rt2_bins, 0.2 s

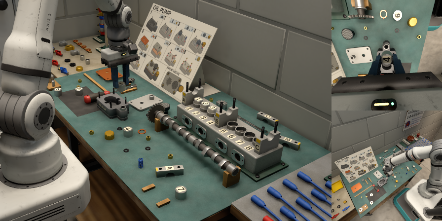R 436 234 137, 0 0 -100, -100 -8 0, 29. Base. Camera -135 -857 709, 50 72 -48, 83 -56 1

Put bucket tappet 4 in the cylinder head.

0 153 94 130 129 129 124 209 128 128 128
